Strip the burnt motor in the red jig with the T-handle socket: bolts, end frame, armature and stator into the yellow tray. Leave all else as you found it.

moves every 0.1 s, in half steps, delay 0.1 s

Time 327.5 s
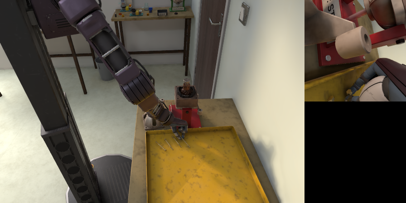C539 R523687416522591464585500552002t513529604i513549605m505538553r492536547l482535543e482592381

Rt500496500m500499506r500498505l500499503
Rm500500503r500499503l500498505
Rm500500502r500500502l500500503
Rm500500502r500501503l500500502
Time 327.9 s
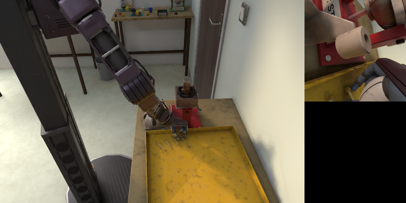C539 R523687416522591464585500552008t513525604i513555605m505536558r492534551l482533548e482592381

Rl500500501
Rm500500502r500500503l500500501
Rm500500502l501499502
R498494502t500487500i500513500
R497484505502502502500t500475500i500524500m500500502
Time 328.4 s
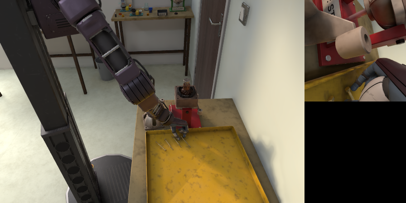C539 R523687416522591464585500552008t513524604i513555605m506536560r492534555l482533549e482592381

R493466507507506503500t500477500i500522500m500501501e514480475
R488446512509508505500m500501501
R479434520511512506500
R471428529516518509500
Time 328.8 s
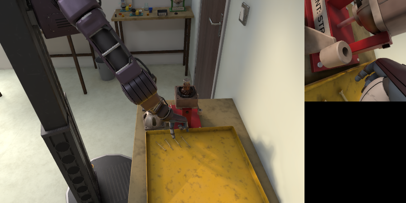C539 R521679418518593468588500548045t513500605i513579605m506537562r492534555l482533550e485587374

R460434539522524510500
R449446547526526510500e495496485
R442462555526524510500e489508498
R439478557524522508500e484520511
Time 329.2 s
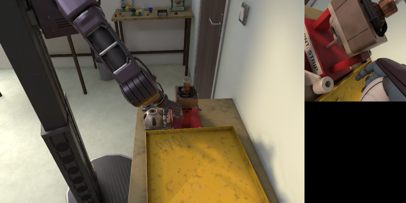C539 R511666427507598482595500533046t513499604i513579605m506537562r492534555l482533550e484586370

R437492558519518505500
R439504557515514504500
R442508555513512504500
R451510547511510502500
